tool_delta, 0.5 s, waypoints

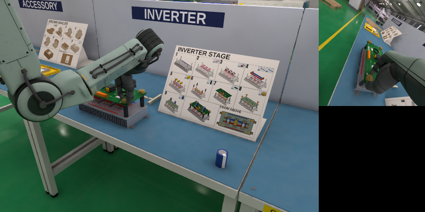R -127 391 814, -3 100 3, -60 -4 80, 14, tips 20 34 149, 21 80 150, 8 52 90, -13 48 80. Base. Camera 517, 0 46 89, 100 0 0

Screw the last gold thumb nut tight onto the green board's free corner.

R500500500500500500486t501510497i501488498m500499498r500500497 B500500500
